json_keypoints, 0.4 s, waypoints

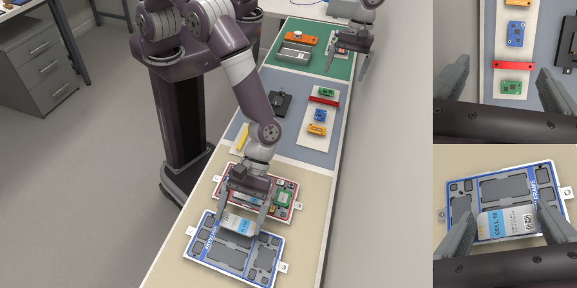R 553 -362 915, 28 -63 -73, -91 -41 0, 85. L 457 219 1013, 9 -24 -97, -95 -31 -2, 94. Camera 756 -625 1550, -49 46 -74, 69 73 0
{"right": {"points": [519.2, -286.5, 1002.2, 600.7, -340.5, 915.0, 504.7, -383.2, 915.0]}, "left": {"points": [445.1, 247.9, 1128.5, 402.3, 201.9, 1011.5, 510.8, 236.8, 1013.6]}}

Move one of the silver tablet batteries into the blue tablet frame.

{"right": {"points": [525.0, -300.9, 990.3, 605.4, -355.6, 903.7, 513.1, -397.0, 903.2]}, "left": {"points": [445.3, 248.2, 1128.4, 402.3, 202.3, 1011.4, 510.8, 237.1, 1013.3]}}
